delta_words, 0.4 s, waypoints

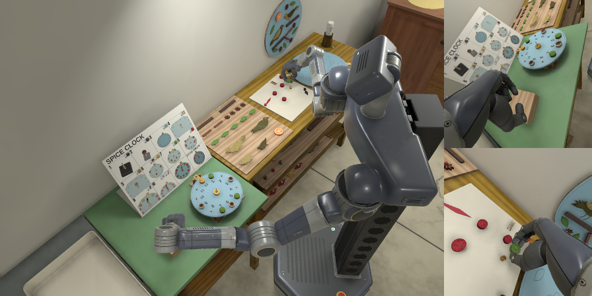R 281 1239 1464, 0 100 0, -78 0 62, 17, tips 15 32 124, 24 63 125, 7 64 125, -10 40 60, -21 40 54. L -216 1139 542, 0 100 0, 6 0 -100, 9, tips 17 -30 106, 18 -64 108, 7 -44 74, -10 -40 66, -21 -39 60. Base. Camera 1296, -5 77 63, 100 7 0

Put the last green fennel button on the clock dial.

R left 59 up 8 near 85 tipaway 0 close 15t501513496i499495499m500493498r500501497l500501498 L right 0 open 1t500500500i500500500m500500500r500500500l500500500 B500500500
